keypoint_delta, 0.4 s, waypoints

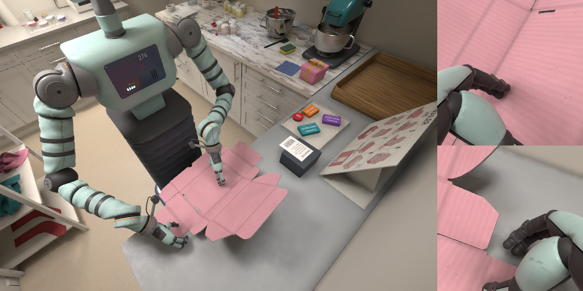R -190 759 194, 36 87 35, 62 5 -79, 44, tips 13 11 104, 18 67 105, 4 69 105. L -63 758 428, -6 100 5, -37 -7 92, 81, tips 13 11 103, 18 -89 104, 3 -90 105. Base. Camera 1676, -6 79 60, 100 7 0

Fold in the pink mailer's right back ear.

R474505526513499493500499494t500500500i500500499m500498501 L501509498504495512487503506t500500500i500500500m502506502 B500500500
